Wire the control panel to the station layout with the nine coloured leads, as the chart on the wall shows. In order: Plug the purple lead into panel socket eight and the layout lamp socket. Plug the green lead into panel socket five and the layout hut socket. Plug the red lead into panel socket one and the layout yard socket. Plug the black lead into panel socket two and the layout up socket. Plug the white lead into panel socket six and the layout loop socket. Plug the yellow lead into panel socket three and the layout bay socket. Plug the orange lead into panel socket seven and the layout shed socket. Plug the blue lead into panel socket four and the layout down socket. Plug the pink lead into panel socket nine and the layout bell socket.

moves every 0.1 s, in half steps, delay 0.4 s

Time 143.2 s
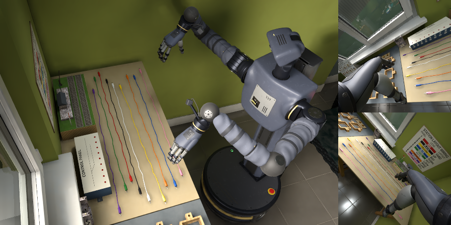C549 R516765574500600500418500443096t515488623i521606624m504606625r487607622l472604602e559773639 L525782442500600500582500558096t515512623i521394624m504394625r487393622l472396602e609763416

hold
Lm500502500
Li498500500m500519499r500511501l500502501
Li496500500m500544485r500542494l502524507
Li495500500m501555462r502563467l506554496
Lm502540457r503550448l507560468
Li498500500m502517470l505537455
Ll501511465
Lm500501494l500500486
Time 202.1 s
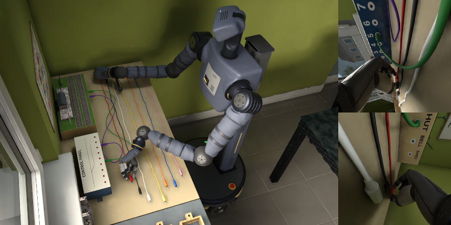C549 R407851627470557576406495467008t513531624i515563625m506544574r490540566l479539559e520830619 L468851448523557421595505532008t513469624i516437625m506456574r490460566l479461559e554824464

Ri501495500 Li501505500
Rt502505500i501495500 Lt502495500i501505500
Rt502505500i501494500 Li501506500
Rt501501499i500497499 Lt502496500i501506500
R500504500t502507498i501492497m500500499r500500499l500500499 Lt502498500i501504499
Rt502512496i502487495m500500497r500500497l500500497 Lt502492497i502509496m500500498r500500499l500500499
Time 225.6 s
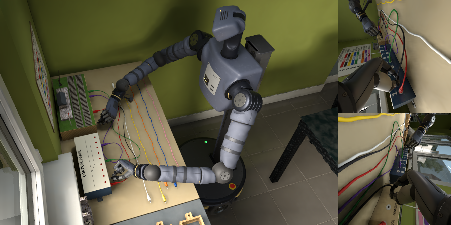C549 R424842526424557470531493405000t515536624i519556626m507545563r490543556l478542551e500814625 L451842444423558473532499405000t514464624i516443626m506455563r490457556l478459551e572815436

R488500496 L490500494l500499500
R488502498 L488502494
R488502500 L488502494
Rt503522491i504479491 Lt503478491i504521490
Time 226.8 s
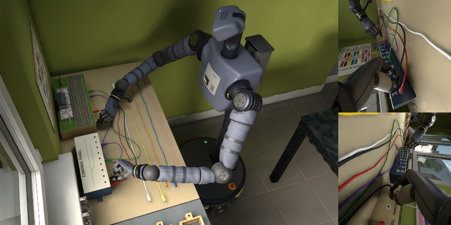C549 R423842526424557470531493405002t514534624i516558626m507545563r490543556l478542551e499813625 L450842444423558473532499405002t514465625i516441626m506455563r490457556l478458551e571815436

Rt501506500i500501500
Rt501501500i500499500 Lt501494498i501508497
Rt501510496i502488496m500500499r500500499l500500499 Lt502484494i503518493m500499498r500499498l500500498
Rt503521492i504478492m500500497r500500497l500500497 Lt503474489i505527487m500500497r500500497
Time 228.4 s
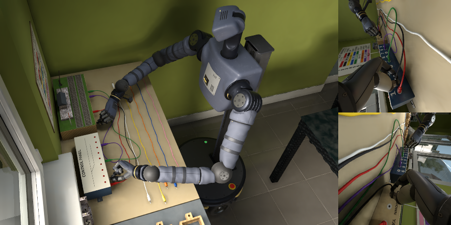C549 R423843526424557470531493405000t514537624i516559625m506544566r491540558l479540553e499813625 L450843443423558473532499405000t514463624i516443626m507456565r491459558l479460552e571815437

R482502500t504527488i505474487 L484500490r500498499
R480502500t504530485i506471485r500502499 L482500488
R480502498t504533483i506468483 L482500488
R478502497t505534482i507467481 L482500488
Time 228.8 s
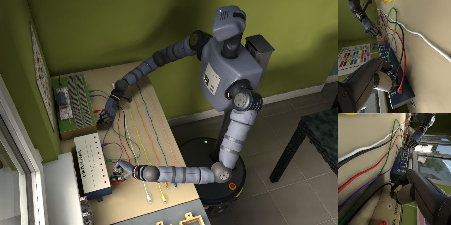C549 R422842526424558470532493405000t515538624i516558625m506545563r490541557l478541551e499813624 L450843443423558474531499405000t515463624i516443626m507455563r490458556l478458551e570815437

R476502499 L480500486
R476502499t504533482i506466481
R478502497 L480500488
R478502497 L482500490
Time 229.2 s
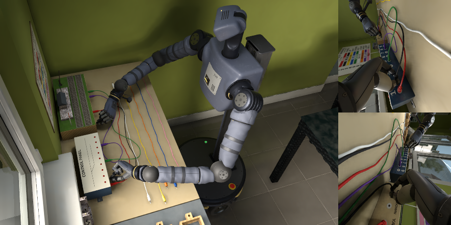C549 R422842526424558470532493406000t516538624i517558625m506545563r490543556l478541551e498813624 L449843443423558474531499405000t515462624i516443626m507455563r490457556l478458551e569815437

L486498490
hold
hold
R494502498t501518493i503481492 L492500496t502481493i503521492
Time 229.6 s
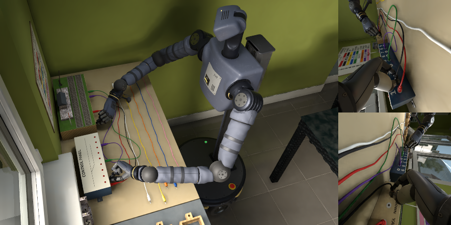C549 R421842526424558470532493406000t517539623i517558625m506545563r490543556l478541551e497812623 L448843443423558474531499405000t515462624i517443626m507455563r490457556l478458551e568815437

R500502500t499500500i500499500 L498500500t499500500i500501500
R502502498t500499500i499501500 L500500498t500501500i500499500
R500500498t500498500i499503500 L500498498500500500500t500502500i500498500
R502486498502500496500t501497499i500503499 L500486500500500496500t500503499i500497499
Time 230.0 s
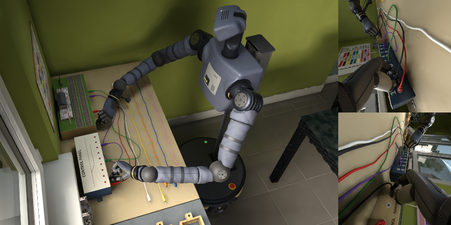C549 R421842526424557470532493405000t517538623i517558625m506545563r490543556l478541551e498813623 L448843443423558474531498405000t515462624i516443626m507455563r490457556l478458551e569815437

R504470502502500492500i500503500 L504468500502498492500t500506500i499495499m500500502r500501502l500501501
R506454512502508490500i500501500 L516450498504492488500t500505500m500500504r500504503l500501503
R511448522504516488500t499497501m500499505r500498503l500500503 L528440495504484486500i499498500m500501504r500501505l500501503
R511458532504526490500t499497501i499500500m500499504r500497504l500499503 L536450491500476488500i500501500m500501507r500501503l501501506
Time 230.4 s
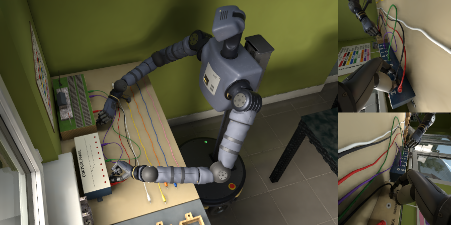C549 R421842526424558471531493405003t516535624i516561625m506545563r490543556l478541551e498813624 L449842443423558473532498405002t515465624i516439627m507455563r490457556l478458551e570815437

R507474540500532494500m500499507r500498506l501498506 L542470487498468492500m500500504r500499505
R507486540498536498500t499499500m500500503l500499503 L542486485496466496500m500499504l501501504
R507490540500536500500m500500502l500500503 L542490485496466498500m500500502l500500502
R505492538500536500500m500500502r500500502l500500502 L540494483498464498500m499500502r500500502l500501501
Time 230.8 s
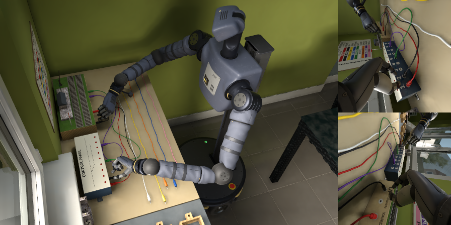C549 R423832529427564478523493403006t516532624i516563625m506544565r490542558l478541553e497811626 L453832441431565468540497408009t515470624i515435626m507456567r490459560l478460554e570811433

R505492538498536500500r500500502 L536498483500464498500m499500502
R505496538498536500500m500500502r500500502 L532500485502464498500m500500502
R503496540500536502500m500500502r500500502l501500501 L530502487502464496500r500501501
R503498540500536502500m500500502 L528504487504464498500
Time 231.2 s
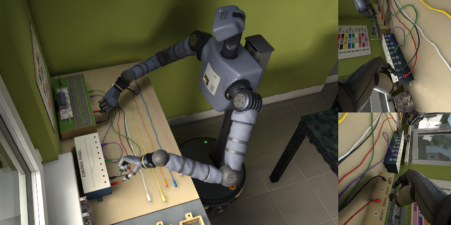C549 R424830539424565497497492400008t515531624i516563625m506544569r490541563l478540557e503815627 L463828437443566450561493421009t515470624i516436626m507456572r490459564l479461559e578812431

R505498542500536500500m500500502 L526506487506464498500
R505498544500536500500m500500502l500499501 L524508485506464498500
R503500544500536498500 L524508485508464500500e495526530
R503502548500536498500 L524510487508464500500
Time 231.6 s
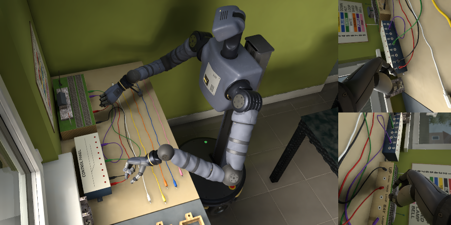C549 R425828549427565519467490406008t515531624i516563625m506544572r490540565l479540559e511823624 L471829433462568437582493443008t515470624i516436626m506456574r490460566l479461559e581817435

R503504552498536496500 L522512489508466500500
R503506554498534496500 L520510488510466502500
R503508558498532494500 L520512488510466502500
R503510562494532492500 L520512490510466502500
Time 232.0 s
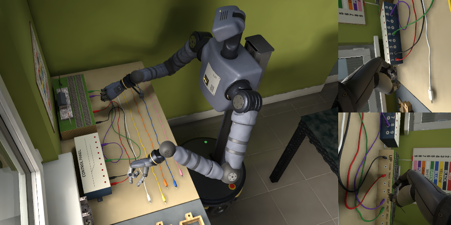C549 R426828559434566535446490416008t515531624i515563625m507543574r490540566l479539560e515827621 L476831430478572434593495464008t515470624i516436626m506456574r490460566l479461559e581821440

R504512568492532492500 L520512488508466504500
R504518574492530490500 L520512488508466506500
R504520580490530488500 L522512487508466506500
R504522584488528488500 L520512488508466506500
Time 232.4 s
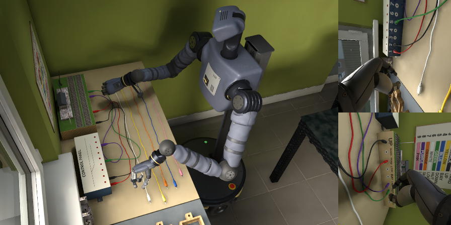C549 R427830572447570548427491433008t515531624i515563625m507543574r490540566l479539560e518829619 L481833427494576436599498488008t515470624i516436626m506456574r490460566l479461559e580825445

R504522582486526488500 L518512490508468506500
R504520568488524490500 L518512490508472506500
R503514552490518494500 L514510492506478504500
R503510532494512496500 L510506492502486502500
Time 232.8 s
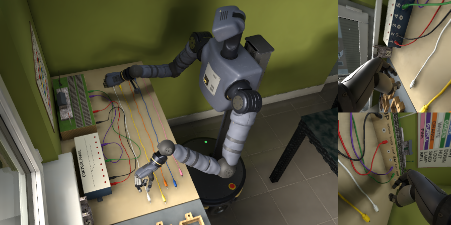C549 R429834588464577553413493452008t515531624i515563625m507543574r490540566l479539560e522830621 L486836425507581441599502514008t515470624i516436626m506456574r490460566l479461559e580828451

R500504518498506498500 L506502496500492502500
R500502506 L504500498500496500500
R500500502 L500500500
R500500500500500500500 L498500500500500500500
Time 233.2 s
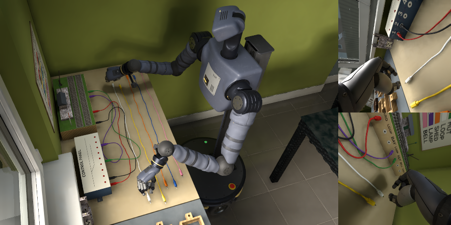C549 R430838602477584550406494467008t515531624i515563625m507543574r490540566l479539560e525830624 L490839423514584448594505533008t515470624i516436626m506456574r490460566l479461559e579831455

hold
L500498500
hold
hold
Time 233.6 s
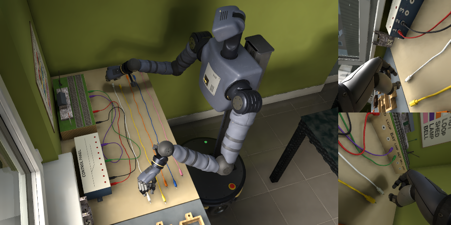C549 R430839603479584550405495468008t515531624i515563625m507543574r490540566l479539560e526830625 L491839423515584448593505536008t515470624i516436626m506456574r490460566l479461559e579831456

hold
R502510500508500502500 L502510502492502496500
R504520498518500506500 L502520504482502494500
R506530496524502507500 L502530504476502493500
R506534496526502509500 L500534504474504491500
R504536496528500511500 L500536504472504489500
R504536496528500509500 L500536504472502491500
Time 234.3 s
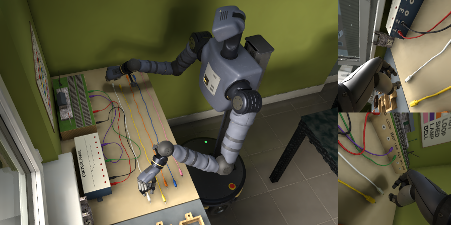C549 R430840603478582553405495468008t515531624i515563625m507543574r490540566l479539560e527831625 L491840423516582445594505535008t515470624i516436626m506456574r490460566l479461559e580831456

R502532496522500507500 L502532502478500493500
R500524496516500506500 L500524502484500494500
R502516498512500504500 L500516502488500496500
R502508500508500504500 L500512502492500498500
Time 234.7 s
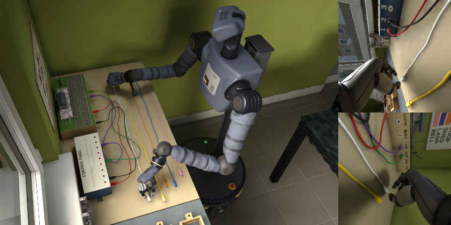C549 R431846603473570567405495468008t515531624i515563625m507543574r490540566l479539560e530832624 L491846423519570431595505532008t515470624i516436626m506456574r490460566l479461559e581832457

Lt501500501
Rt501499501 Lt502500501
R498502498t502498501
Lt503501500i499501499
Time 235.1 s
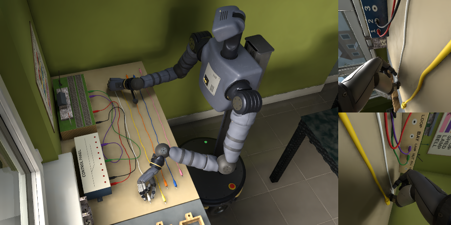C549 R431851603471559576406495467007t515531624i515563625m507543574r490540566l479539560e531833622 L491851423522558422595505531008t514470624i516436626m506456574r490460566l479461559e582833458

Rt502502501i500497500 Lt503496500i500506499
R500502500t502504500i500496500 Lt502495500
Rt502505500i500496500
Rt502506500i501496500 Lt502494500i500505500
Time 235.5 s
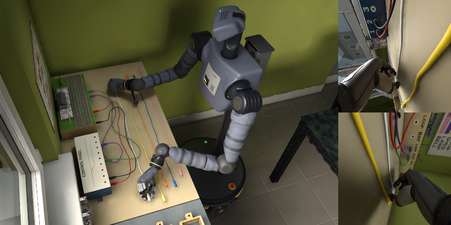C549 R431851603470557577406495467007t513531624i515563625m507543574r490540566l479539560e532833622 L491851423522557421595506531008t513469624i515436626m507456574r490460566l479461559e582833459

Rt502506500i501495500 Lt502495500
Rt502502500i501495500 Lt502499500i500502500
Rt502506498i501494498l500500499 Lt502494498i501506498m500500499
Rt503511496i502489496m500500497r500500497l501500498 Lt503488496i502512496m500500497r500500497l501499498
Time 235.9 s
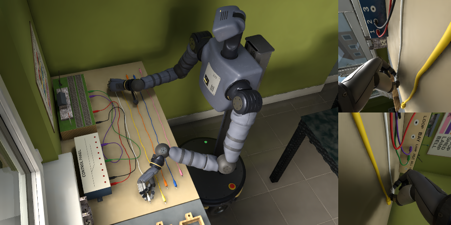C549 R432851603470557577406495467004t513533624i516560625m507543574r490540566l479539560e532833622 L491851423522557421595506531003t513466624i516440625m507456574r490460566l479461559e582833459

Rt503516494i503485494l501500497 Lt503484495i503516494
R500500500m500500497r500500497 L502502498m500500497r500500497l501499497
R500496498t502515495i502484494m500500497r500500497l501500497 L502498500t503485495i503517494m500500497r500500497
R502486496m500500497r500500497 L500488504m500500497r500500497l500500498
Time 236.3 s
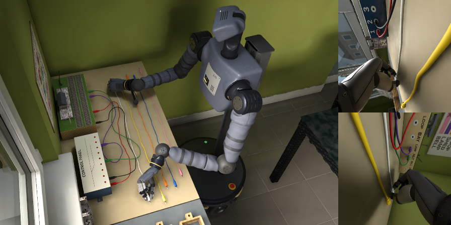C549 R432851603470557577406494467001t514535625i516558626m507544574r490540566l479539560e532833622 L491851423522557421595506531001t513465625i516441626m507456574r490460566l479461559e582833459

R502470492t502512497i502486495m500500497r500500497l501501498 L498474508t502487496i502514495m500500497r500500497l500500498
R502450484498494496500t502508498i502491497m500500497r500500497l500500498 L492454516502506500500t501492498i501509497m500500497r500500497l500500498
R501436474498486494500t502507498i501492497m500500497l500500498 L485442526504514500500t501493498i501508497m500500497l500499498
R499440470498476490500m500500497r500501498l500501498 L481444530506524500500m500500497r500499498l500499498
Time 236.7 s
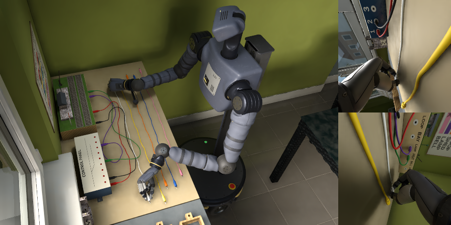C549 R432851603470557577406495467000t514537624i517558626m507544570r490540562l479539556e531833622 L491851423522557421595506531000t514463624i516442626m507456570r490460562l479460556e582833459

R495450468498470486500m500501498l500501499 L479454533506530500500
R493458468498468486500t502509498r499502499l500501500 L479464531506534498500t502491497r499498499
R493462468498468486500l500501500 L479470531508534498500i501507498
R493466470500468486500t502511497i501491497m500500499l500501499 L479470529508534500500i501508497e503484470
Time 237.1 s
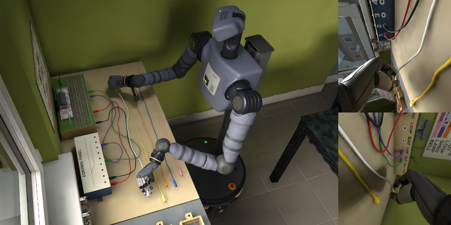C549 R432841599468559574407496463000t514536625i516558626m507544566r490540559l479539553e529832622 L489842427518558421596505526000t513464625i516442626m507456566r490460559l479460554e580832458

R493470470500468486500t502509497i501492498r500501499 L477472529508534500500t502490497i502510497l500499499
R491474470500468488500t502510496i502491497 L477474529506534498500t501491498i501508498
R491476470500466490500t501508497i501492497 L479476529506534496500t501492498i501507498
R491480470502466492500t501510497i501490497 L477478527506534496500
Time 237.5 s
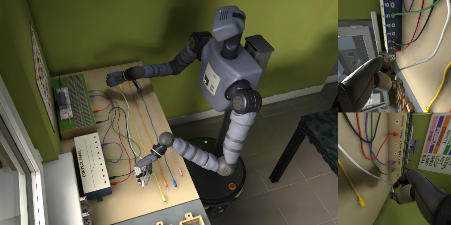C549 R430832592458563565419505442001t514536625i516558625m507545565r490542557l479541552e522829625 L484834434500562422600503502000t514464624i516442625m507456565r490458557l479459552e580830454

R491484470502466494500t502512497i502489497m500500499 L477480529506536498500t501491497i501509497
R491490468500466496500t502513496i502487496 L475484529506536498500t501489496i502511496m500499499r500499499
R491496468498464498500t502514495i502486494r500501499l500501499 L473486531504534498500t501487496i502512496
R491500468498464500500t502516495i502484494 L473488531502534498500t502486495i502513495
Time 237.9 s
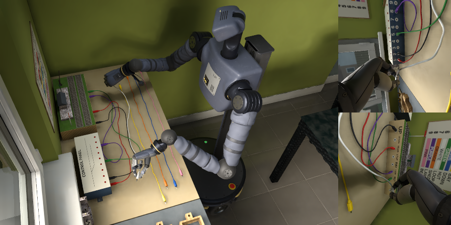C549 R428826584449567553436512424000t514536624i516558625m507545564r490542557l478541552e516824628 L478828440482566427597502477000t514464625i516442626m507456564r490458557l478458552e580827448

R491504470496464502500i503485494 L471492535502534498500t502484495i502515495m500500499r500500499
R491512470494464506500 L469498535500534498500i503515494
R493516474494466508500 L467502539498536500500
R493520474492466508500 L465510541498536502500
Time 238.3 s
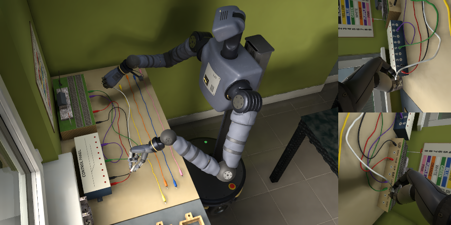C549 R425823576437568537462514409000t514536624i516557625m507545563r490543556l478542551e511819633 L471824448463569437586501450000t513464624i516443626m507455564r490457557l478458551e577821441

R491522472490466508500e506494516 L463516543496534504500
R491524472488466508500t503514495i501487495e504494514 L459522545494534506500
R491524476488466508500t504516494i502485494e502490514 L457530549494534508500
R491524476486466506500 L457534549494534510500t504483494
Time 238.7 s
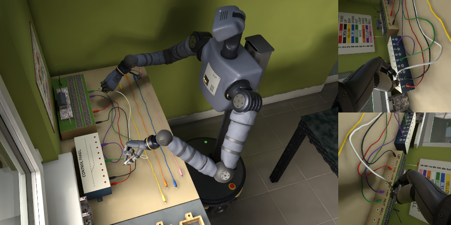C549 R423826569427566517486509401000t513537625i517557626m507545563r490543556l478542551e512816637 L463824457448569449570499429000t513464625i517443625m507455563r490457556l478458551e572818439

R491524476486468506500 L459534547494532510500
R490520480488474506500t503514495i501487495 L465528539496526510500
R494516482490478504500t503512496i501488496 L473520529496520508500
R496510488494486502500t502508498i500493498 L484514518498514504500t503486496i501512496
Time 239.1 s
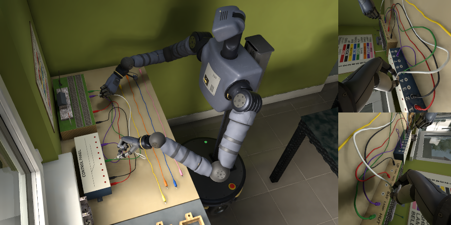C549 R421830563422563495508502400000t513537624i516557625m507545563r490543556l478542551e513815639 L455828466436565459553499415000t513464625i517443625m507455563r490457556l478458551e569817439

R498504494496492502500t503507498m500500501r500500501l500499501 L492508512500508502500t503491497i500508497
R500502496r500499501l501499501 L496502506500504502500t503492498i500506498
R502500498500498500500 Lm500500501r500500501
Li501507498
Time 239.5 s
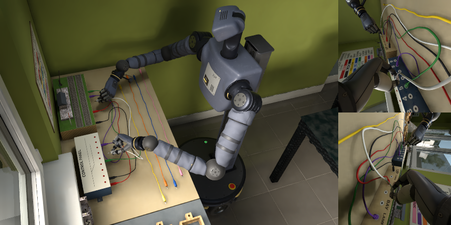C549 R419835557423558473529494404000t513536624i516558626m507545563r490543556l478542551e511814638 L446835475424558471534498406000t513464624i517443625m507455563r490457556l478458551e563815440

Ll501501501
hold
Rt500508498m500500501r500500501l500500501
R500502500t500509497i502491497 L500502500t501490497i502510497m500501501
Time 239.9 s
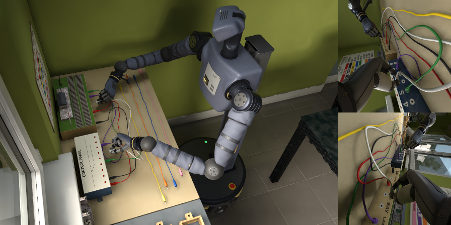C549 R419835557423557470531493405000t515536625i516558626m507545564r490542557l479541552e511815638 L446835477423557473531498405001t514464625i516442626m507455563r490457557l478458551e562815440

R496514500t500511497i502488496r500501500 L498514498t501488496i502512496
R492526498m500500499r500501499l500501499 L494526496m500500499r500500499l500499499
R488530494 L490530494
R486528494t501512496r500500499 L486526492
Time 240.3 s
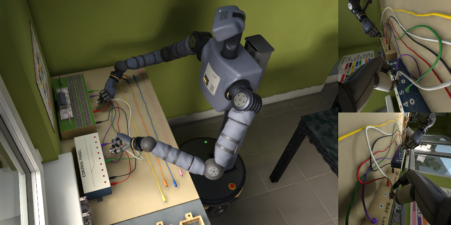C549 R419835557423557470531493405000t515536625i516558626m507545564r490542557l478541552e511815638 L446835477423557473531498405001t514464625i516442626m507455564r490457557l479459552e563815440

R486518494 L486516492
R488506496 L488506496
R490500496 L490500498
R494500498 L492498498
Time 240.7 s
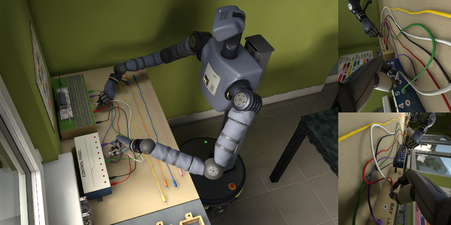C549 R418840556424557470532493405000t514536625i516557626m507545564r490543557l478542552e511816635 L444840476423558473531498405000t514464625i516442626m507455563r490457557l478458551e562815441

R494498500 L494498498
R494498498t502513496i502488496m500500499r499500499 L496500498
R494498496t502515495i503485494
Rt502518494i503483493 L498500498
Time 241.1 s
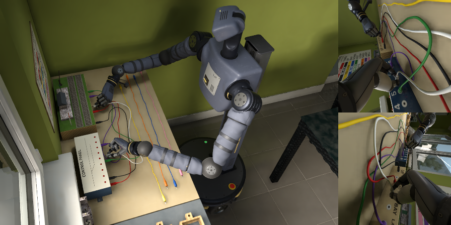C549 R415842555424557470532493405000t514536625i516557626m507545563r490543557l478542551e509817633 L442842475423558473531498405000t514464625i516442626m507455563r490457556l478458551e560815442

Rt502520492i503481492
Rt502523491i503479491
Rt502525490i504477490
Ri504477489
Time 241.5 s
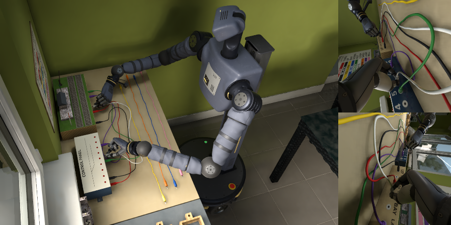C549 R414842555424557470532493405000t514536625i516557626m507545563r490543556l478542551e508817632 L441842475423557473531498405000t514464625i516442626m507455563r490457556l478458551e559814442

L498502498
Rt503524490 L496502496
L496502498
Lt501486495i502514495
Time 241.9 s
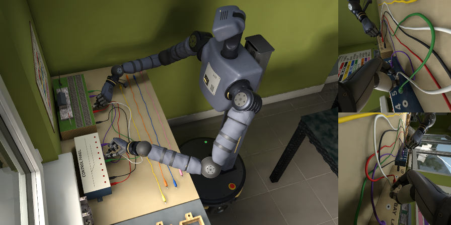C549 R414842555424557470531493405000t514537624i517557625m507545563r489543556l478542551e508817632 L441842475423557473531498405000t514464625i516442626m507455563r490457556l478458551e559814442

Lt502483494i503517494
Lt502481493i503519492
Rt503527488i505475488 Lt503475490i504525489
R492500500t503528487i505474487 L492500498t504472487i506527486
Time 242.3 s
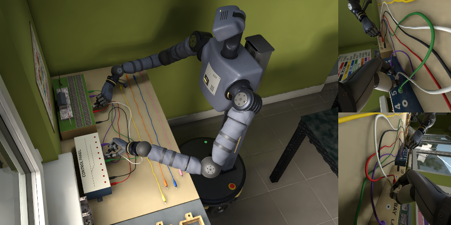C549 R414842555424557470531493405000t514537624i516556625m507545563r489543556l478542551e508817632 L440842475423557473531498405000t514464625i516442626m507455563r490457556l478458551e559814442

R488500498 L490500496
R488502498 L490502494
R488502498 L488502494i505526487r500499499
R488500498 L488500494
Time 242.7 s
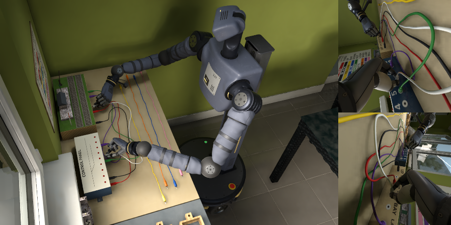C549 R414842555424557470532493405000t514537624i516556625m507545563r489543556l478542551e508817632 L440842475423557473531498405000t513463624i516443625m507455563r490457556l478458551e559814442

R492502498t502514495i502486494 L494502496t502485495i502514495
R498502500t500499500i500499500 L500502498t500501500i499500500r500501500
R500502500t500499500i500501500 L502502500t500502500i500499500
Rt500498500i500502500 L500502498t500503500i500498500
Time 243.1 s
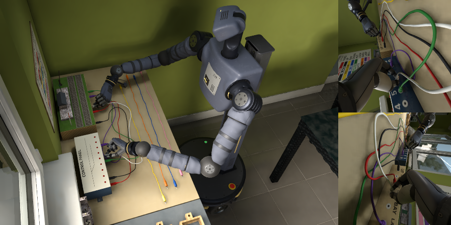C549 R413842555424557470532493405000t513537624i517556625m507545563r489543556l478542551e507817631 L439842474423558474531498405000t513463624i516444625m507455563r490457556l478458551e558814442

Rt500497500i500503500 L500502498t500503500i499497499
R500504500t500497500i499503500 L500504500t500503500i499497499
R502504500t500497500i499503500 L502506502
Rt502506500i500495500m499499512r501497510l501497508 Lt503494500i500498500m499501511r500502510l501503509
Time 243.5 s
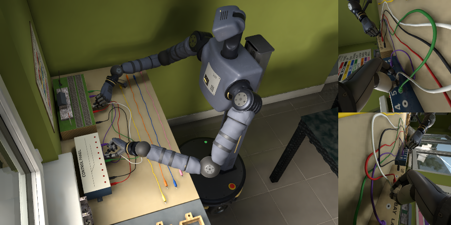C549 R413842555424557470531493405002t513535624i517558626m507545563r489543556l478542551e508817631 L439842474423557473531498405002t513465624i516441626m507455563r490458556l478458551e558814442

Rt502506500i500495500 Lt503494500i500498501
Ri500494500l501498507 Lt502495500i500498501
Rt501505498i501494498l500500502 Lt500495500
Rt502516494i503483493m500500498r500501498l500501499 Lt500500499i500502500m500500501
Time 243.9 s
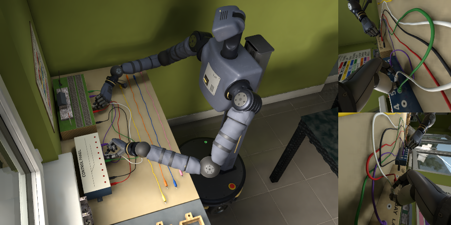C549 R413843555424557470531493405006t513532624i516562626m507545563r489543556l478542551e508817631 L439843474423557473531498405006t513468624i515438625m507455563r490458556l478458551e558814442

Rt503525489i505474488m500500497r500500497l501500497 Lt501493498i501509498m500500499r500500499l500500499
Rt504528488i505473487m500500497l501500497 Lt502485494i503518494m500500497r500500497l500500497
Ri505473487m500500497r500500497 L500498500t503475489i504525489
Rm500500497r500500497l500500498 Lt503474488i504525489m500500497r500500497l501500497
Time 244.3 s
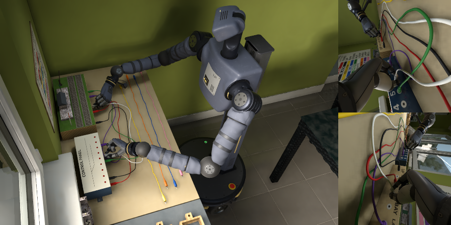C549 R413843555424557470531493405001t514535625i516559626m506544574r490540566l479539559e508817631 L440843474423557473531498405002t515463625i515435626m506456574r490460566l479461560e559814442

Rm500500497l500500498 Lt503474488m500500497r500500497l501499497
Rm500500497r500500497l500501498 Lm500500497r500500497
Lt505478491i502521491m500500497r500500497l500500498
Rm500500497r499501497l500501498 Lt505486495i501513495m500500497r500500497l500500498
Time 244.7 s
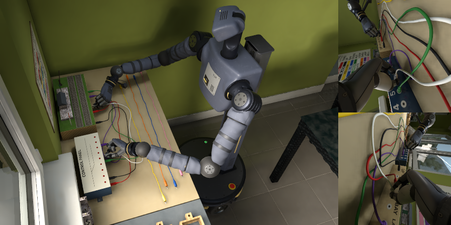C549 R413843555424557470531493405000t514537624i516557625m506544570r491540562l479539556e508817631 L439843474423557473532498405000t515460623i520440625m506456571r490460563l479461557e559814442

Lt504488496i500511496m500500497l500500498
Rm500500497l500501498 Lt504485495i500514495m500500497r500499498l500499498
R502500502 Lt502489496i500510496m500500497
Rm500501498r500501499 Lt502489496i501510497m500499498r499499498l500499499
